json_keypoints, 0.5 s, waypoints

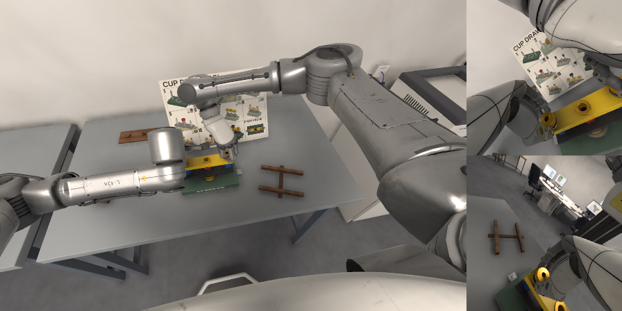R 552 -77 995, 0 0 -100, -92 -39 0, 24, tips 15 29 134, 25 69 135, 6 70 135, -11 44 66. L 554 77 996, 0 0 -100, -99 -15 0, 24, tips 15 -28 134, 26 -70 136, 7 -68 135, -11 -44 69. Base. Camera 130 -14 1553, 59 -12 -80, -20 -98 0
{"right": {"points": [552.3, -77.2, 1115.3, 572.4, -69.0, 995.2, 532.2, -85.9, 995.3], "thumb": [15.1, 29.5, 133.9], "index": [25.4, 68.8, 135.5], "middle": [6.2, 69.8, 135.3], "ring": [-10.6, 43.8, 66.0]}, "left": {"points": [554.1, 76.2, 1116.3, 532.1, 73.5, 996.3, 575.7, 80.0, 996.3], "thumb": [14.9, -28.4, 134.1], "index": [25.8, -69.8, 135.9], "middle": [7.0, -67.5, 135.2], "ring": [-10.8, -43.6, 68.8]}, "base": [0.0, 0.0, 0.000]}

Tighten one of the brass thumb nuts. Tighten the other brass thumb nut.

{"right": {"points": [552.3, -77.1, 1115.5, 565.9, -82.4, 995.5, 538.9, -72.0, 995.4], "thumb": [16.1, 47.7, 129.3], "index": [24.1, 60.7, 133.1], "middle": [6.0, 61.3, 131.9], "ring": [-10.6, 45.1, 61.0]}, "left": {"points": [553.7, 76.3, 1116.0, 542.1, 84.9, 996.0, 565.1, 68.3, 996.0], "thumb": [16.0, -43.9, 129.9], "index": [23.9, -59.9, 132.9], "middle": [6.1, -60.4, 131.9], "ring": [-10.8, -44.6, 62.9]}, "base": [-0.1, 0.0, 0.000]}
